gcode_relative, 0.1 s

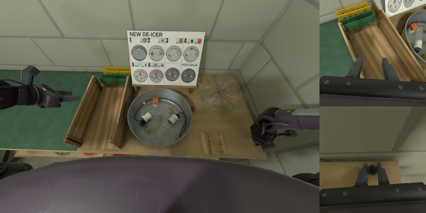R 301 -544 51, 4 -62 -79, -100 -7 0, 19. L 425 404 251, 56 -32 -77, -50 -87 0, 43. Base. Camera 121 2 686, 51 2 -86, 3 -100 0

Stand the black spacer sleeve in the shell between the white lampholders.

T1 G91 G1 X0.9 Y8.8 Z9.1 A0.0 B0.0 C0.0 S0.0
